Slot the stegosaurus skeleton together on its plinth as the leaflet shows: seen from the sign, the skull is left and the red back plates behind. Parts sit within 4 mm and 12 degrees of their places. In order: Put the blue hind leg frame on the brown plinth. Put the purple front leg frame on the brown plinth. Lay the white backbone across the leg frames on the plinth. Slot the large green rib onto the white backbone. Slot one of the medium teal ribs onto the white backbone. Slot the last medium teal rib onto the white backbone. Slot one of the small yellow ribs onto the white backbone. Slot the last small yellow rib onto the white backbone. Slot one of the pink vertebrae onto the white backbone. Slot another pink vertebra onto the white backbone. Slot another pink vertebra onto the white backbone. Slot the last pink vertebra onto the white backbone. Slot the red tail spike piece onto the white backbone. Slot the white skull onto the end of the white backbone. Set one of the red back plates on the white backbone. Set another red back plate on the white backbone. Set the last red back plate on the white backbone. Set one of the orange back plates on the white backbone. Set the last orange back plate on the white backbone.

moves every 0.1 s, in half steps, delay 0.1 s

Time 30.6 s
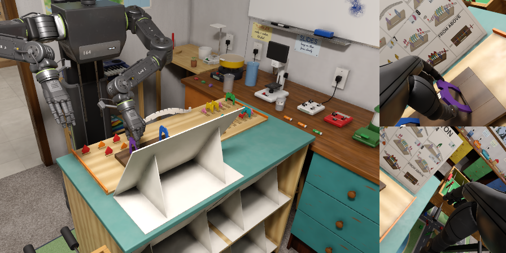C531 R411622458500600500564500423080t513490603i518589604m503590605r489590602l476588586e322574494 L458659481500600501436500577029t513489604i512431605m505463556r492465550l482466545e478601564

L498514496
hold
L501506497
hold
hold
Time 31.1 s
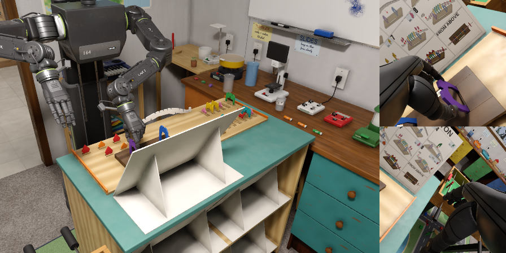C531 R411622458500600500564500423080t513490603i518589604m503590605r489590602l476588586e322574494 L458661481500600501436500577029t513489604i512431605m505463556r492465550l482466545e477601564

hold
Ri501500500r500493501l500499501
Rm501500500r500468497l501483506
Ri502500500m502500500r501447475l505457499
Rr502456458l506448476
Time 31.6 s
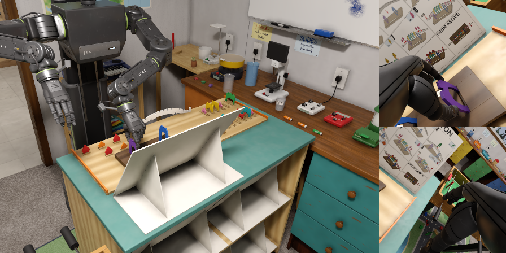C531 R411622458500600500564500423080t513490603i519589604m504590605r490567602l477576591e322574494 L458661481500600501436500577030t513490604i512430605m505463556r492465550l482466545e477601564

Rr501479463l504466460
Rr500498480
Rr500500492l500501485
Rr501500496l500501497
R499488498t500505501i500492501m500494500r501499497l500500498 Lt500496500i501505500
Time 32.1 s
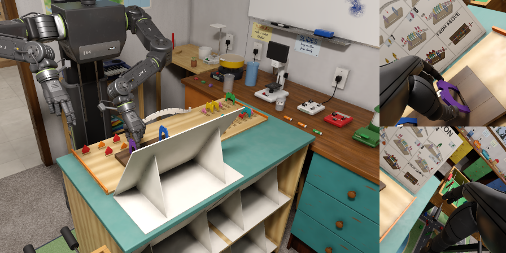C531 R411622458500600500564500423080t513489603i520589604m505590605r491534558l482533551e322574494 L458661481500600501436500577031t512490604i512429605m505463556r492465550l482466545e477601564

R502460499t500511501i500486501m500489500 Lt500499500i500500501
R507428508t500511501i500487500m500488500r500500499 L498500496t500501500i500499500
R516402521502500499500t500512500i500489500m500488500 Lt500502500i500499500
R530404543504500498500t500512500i500488500m500488500 Lt500502500i500498500
R549424569506500494500t500512500i500489500m500488500 L501502497t500503500i500497500
